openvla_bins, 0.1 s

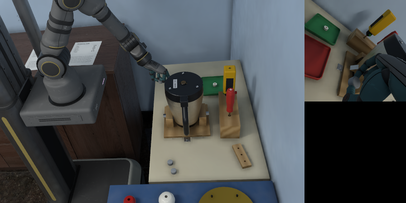R 36 -77 1329, 12 74 67, 89 21 -40, 8, tips 15 24 91, 15 52 91, 6 38 53. Base. Camera 952, -13 -73 -67

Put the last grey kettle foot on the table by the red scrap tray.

128 138 140 128 128 128 0 128 129 127 128 128 128 128 128 128 128 128 128
